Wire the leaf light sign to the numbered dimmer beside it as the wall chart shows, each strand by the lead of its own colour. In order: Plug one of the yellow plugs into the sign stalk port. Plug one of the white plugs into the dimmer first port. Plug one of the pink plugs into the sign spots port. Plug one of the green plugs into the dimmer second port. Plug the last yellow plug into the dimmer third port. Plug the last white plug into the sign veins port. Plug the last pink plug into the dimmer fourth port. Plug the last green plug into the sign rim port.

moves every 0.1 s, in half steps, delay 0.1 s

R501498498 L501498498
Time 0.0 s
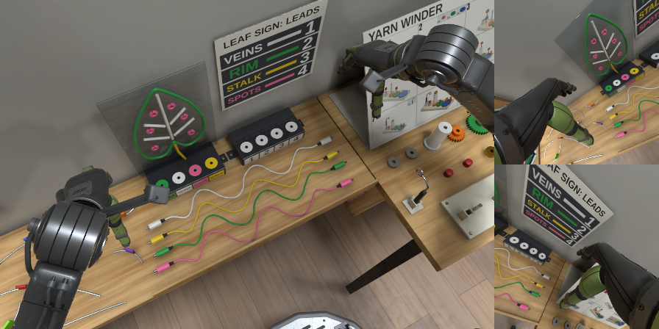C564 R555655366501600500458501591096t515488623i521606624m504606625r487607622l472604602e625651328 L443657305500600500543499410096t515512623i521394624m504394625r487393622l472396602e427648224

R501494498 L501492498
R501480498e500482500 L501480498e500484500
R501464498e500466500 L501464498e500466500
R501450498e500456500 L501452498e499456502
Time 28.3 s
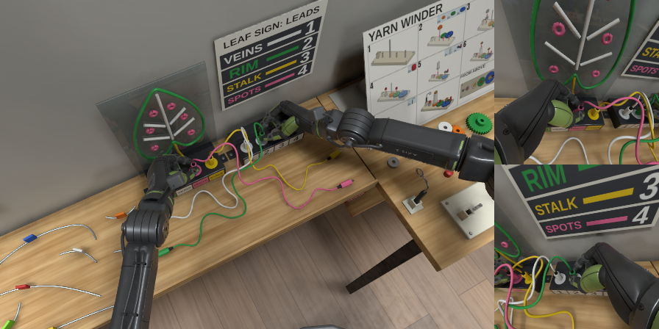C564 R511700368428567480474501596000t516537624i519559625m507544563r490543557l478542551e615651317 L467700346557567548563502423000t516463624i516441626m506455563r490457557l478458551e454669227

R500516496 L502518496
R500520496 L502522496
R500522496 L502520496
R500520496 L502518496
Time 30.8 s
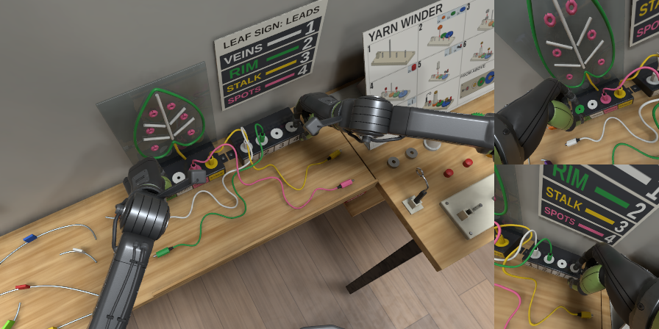C564 R534692365489599501463495593009t515530625i516564626m506543574r490540566l479540559e622633320 L455692329504599513549509414009t516470624i515435625m506457572r490460565l479460559e445653228

R536506483520494450500 L490506472474508545500
R534510484519494451500 L491510475474510545500m500499502
R530514482519494451500 L493514476474510545500m500499501e509484525
R528516481519494451500 L494518477474508545500
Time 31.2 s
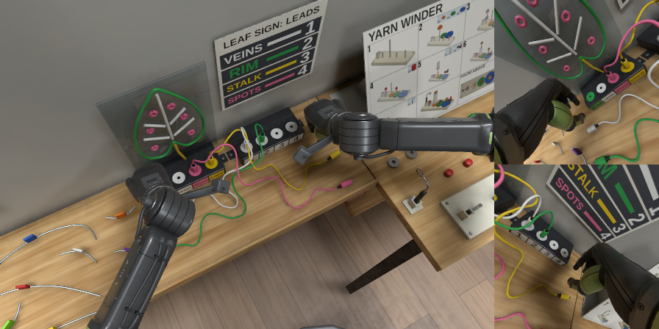C564 R542694363521597514458495591009t515530625i516564626m506543574r490540566l479540559e616630321 L452694324474597496541507409009t516470624i515435625m506457574r490460566l479460559e446650232

R525522484519494451500 L495522479475508546500
R521524486520494454500 L496524482475508546500
R518526487518494458500 L497526485477506540500
R513528489514496465500 L498528487480506533500
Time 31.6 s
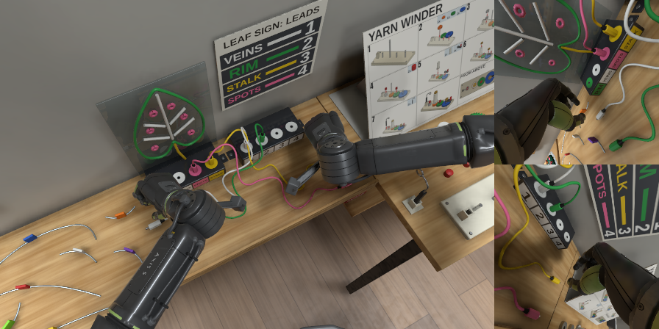C564 R548698360551581529453498588009t515530625i516564626m506543574r490540566l479540559e605630321 L449698319443580482534503406009t516470624i515435625m506456574r490460566l479460559e450650238

R509526491510498478500 L500528491489504521500
R506522494506498489500 L501522494495502509500
R504512497 L502512496
R501502498 L501502498500500500500
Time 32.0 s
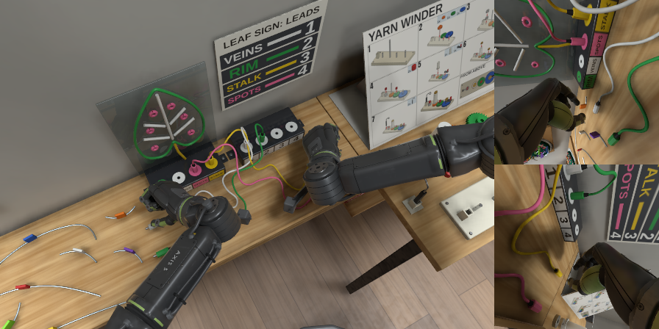C564 R550703359562570535451500587009t515530625i516564626m506543574r490540566l479540559e601633321 L448704318433571478531500405009t516470624i515435625m506456574r490460566l479460559e452652239

hold
hold
R504508497500496500500 L503506499500494500500
R505518496499492502500 L506516501500488500500
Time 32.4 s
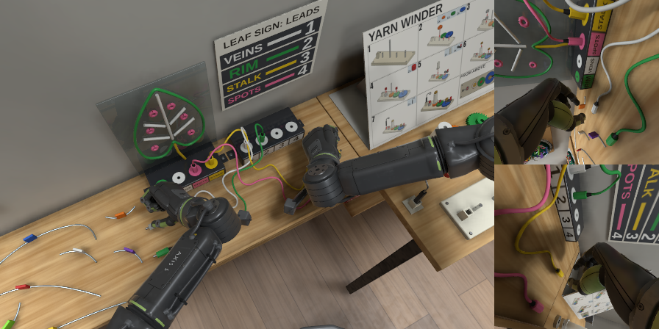C564 R550704359562570536450500586009t515530625i516564626m506543574r490540566l479540559e601633321 L448705318433571476533500406009t516470624i515435625m506456574r490460566l479460559e453653240

R506530497499488502500 L508526502502478501500e532512529
R506536497500484500500 L506532501502472501500
R504534497 L504532500500482500500
R501524498499496502500 L504526497
